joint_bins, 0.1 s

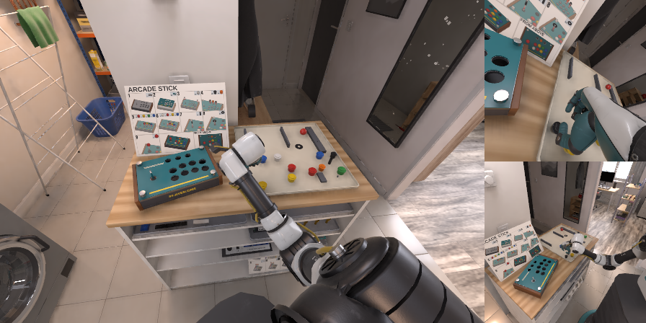R joints 16 21 110 -5 -97 43, 470 -394 71, 0 0 -100, 71 -71 0, 11, tips 17 28 106, 18 66 107, 6 43 74, -10 40 66, -22 39 60. Torso joints 364. Base. Head -38 42. Camera 72 -53 611, 57 -46 -69, -61 -79 2

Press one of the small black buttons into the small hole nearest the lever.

128 128 128 128 128 128 31 128 128 128 128 128 128 128 128 128 128 128 128 128 128 128 128 128 128 128 128 128
